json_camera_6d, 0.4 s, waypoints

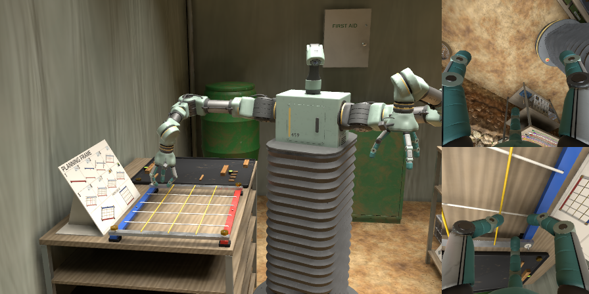R -256 155 1998, -15 93 34, -90 -27 33, 44, tips 0 -30 146, 26 15 146, -26 15 146. L 568 34 1453, 2 97 26, -86 -11 49, 142, tips 0 82 147, 71 -41 147, -71 -41 147. Base. Camera 743, -2 -97 -26
{"right": {"position": [-0.256, 0.155, 1.998], "rotation": [-0.399, 0.262, -0.879, -0.905, -0.268, 0.331], "gripper": 0.044, "thumb": [0.000, -0.030, 0.146], "index": [0.026, 0.015, 0.146], "middle": [-0.026, 0.015, 0.146]}, "left": {"position": [0.568, 0.034, 1.453], "rotation": [-0.505, 0.232, -0.831, -0.863, -0.114, 0.492], "gripper": 0.142, "thumb": [0.000, 0.082, 0.147], "index": [0.071, -0.041, 0.147], "middle": [-0.071, -0.041, 0.147]}, "base": [0.000, 0.000, 0.000]}

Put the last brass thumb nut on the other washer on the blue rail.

{"right": {"position": [-0.343, 0.123, 2.135], "rotation": [-0.626, 0.172, -0.760, -0.752, -0.389, 0.532], "gripper": 0.044, "thumb": [0.000, -0.030, 0.146], "index": [0.025, 0.015, 0.146], "middle": [-0.026, 0.015, 0.146]}, "left": {"position": [0.568, 0.034, 1.453], "rotation": [-0.505, 0.232, -0.831, -0.863, -0.114, 0.492], "gripper": 0.142, "thumb": [0.000, 0.082, 0.147], "index": [0.071, -0.041, 0.147], "middle": [-0.071, -0.041, 0.147]}, "base": [0.000, 0.000, 0.000]}
